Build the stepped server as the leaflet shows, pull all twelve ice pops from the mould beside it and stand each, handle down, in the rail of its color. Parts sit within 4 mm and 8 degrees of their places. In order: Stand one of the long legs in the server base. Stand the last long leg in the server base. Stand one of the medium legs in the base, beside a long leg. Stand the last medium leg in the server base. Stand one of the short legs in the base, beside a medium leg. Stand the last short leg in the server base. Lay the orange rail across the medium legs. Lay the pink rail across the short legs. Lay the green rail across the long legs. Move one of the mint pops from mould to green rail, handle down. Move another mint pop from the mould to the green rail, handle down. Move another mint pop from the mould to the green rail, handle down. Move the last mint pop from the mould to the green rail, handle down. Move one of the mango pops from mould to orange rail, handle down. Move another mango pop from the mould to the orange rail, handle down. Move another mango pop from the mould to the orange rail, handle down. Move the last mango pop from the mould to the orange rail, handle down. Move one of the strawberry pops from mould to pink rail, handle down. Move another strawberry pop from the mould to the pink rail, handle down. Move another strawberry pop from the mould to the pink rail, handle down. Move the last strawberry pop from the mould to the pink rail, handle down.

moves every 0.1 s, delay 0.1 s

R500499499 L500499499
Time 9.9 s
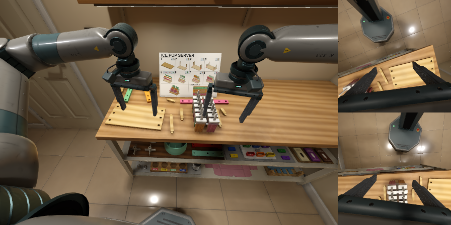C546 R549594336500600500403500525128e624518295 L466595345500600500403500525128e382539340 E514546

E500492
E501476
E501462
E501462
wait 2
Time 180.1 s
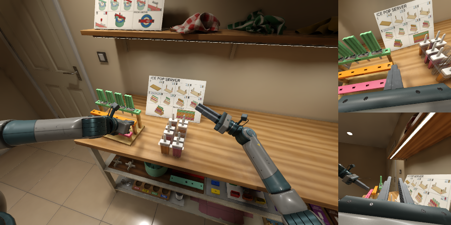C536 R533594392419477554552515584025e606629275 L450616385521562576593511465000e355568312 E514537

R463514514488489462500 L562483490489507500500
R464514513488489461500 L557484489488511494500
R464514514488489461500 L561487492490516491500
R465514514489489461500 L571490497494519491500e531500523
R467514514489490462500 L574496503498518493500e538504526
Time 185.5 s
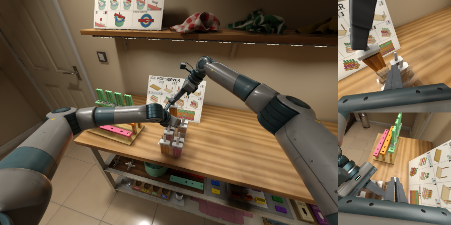C536 R501597407444581516527500596004e579556322 L512627396546570555577500436000e398580343 E514537

R491465486515497517500 L478456470e475475494
R488466481520496525500 L474453465499500499500e470472491
R486466478523495530500 L475455470498501497500
R486467477525495533500 L479461483494502490500
R485467477526495533500 L483464497490504482540
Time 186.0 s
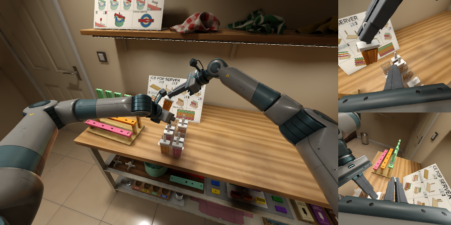C536 R496582401423556530524483595004e596563316 L503610385547570554577498436000e388570341 E514537

R486466476526495533500 L486467509486505474540
R486465475526495533500 L487466514484505467540
R488464473527494534500 L486466515484504463537
R490465473526495533500 L484467512484502461500e468511469
R493468475524496531500 L483470508485500462500e473515471
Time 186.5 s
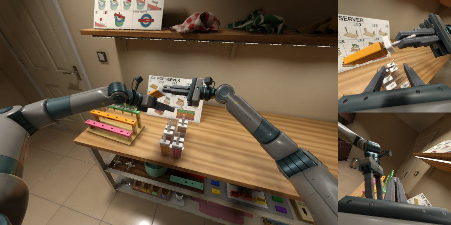C536 R490567390406501534531460586004e602595305 L497596389577553536562454437065e370568329 E514537

R494472477522497528500 L482472505486498464500e479522473
R497479482517497522500 L481475502487498467500e485534474
R498485487512498516500 L481475499489498469500e490541475
R500489491508499510500 L480476497490498470500e493545474
L479475495491499469500e496546474
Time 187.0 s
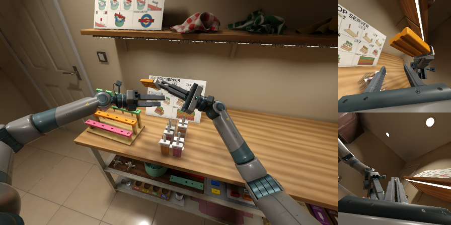C536 R488558383411462525542450576004e581621297 L488585391594516530530418451065e361578317 E514537

R501497496502500503500 L476473493492500468500e500551472
L472471491494500467500e504554471
L467468489496500466500
L465466488497500466500
L470468489498501469500
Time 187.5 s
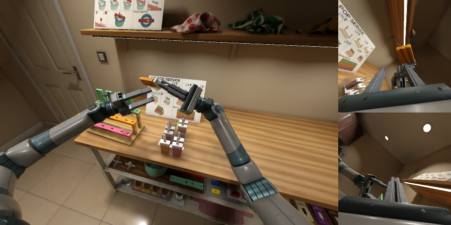C536 R488557382412458524544450575004e577624296 L476573389592476532490409461065e360598304 E514537

L480472492499501475500
L496478496500501484500
L507485499
L509491500
hold
